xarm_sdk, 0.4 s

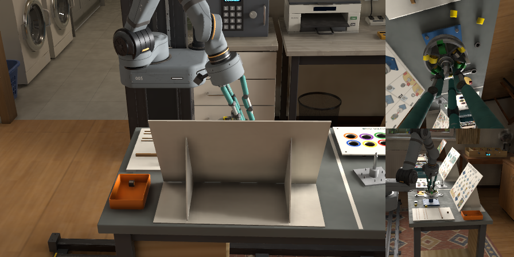R 391 334 913, 0 35 -94, -86 -48 -18, 24. Base. Camera 1819 334 1593, -89 -10 -45, -9 100 -4
arm.set_servo_cartesian([391.5, 334.5, 912.5, -169.3, 17.3, -57.8])
arm.set_gripper_position(161)
base.move(0.0, 0.0, 0.0)

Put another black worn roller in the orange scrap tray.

arm.set_servo_cartesian([391.5, 334.3, 912.6, -169.3, 17.3, -58.3])
arm.set_gripper_position(87)
base.move(0.0, -0.2, 0.0)
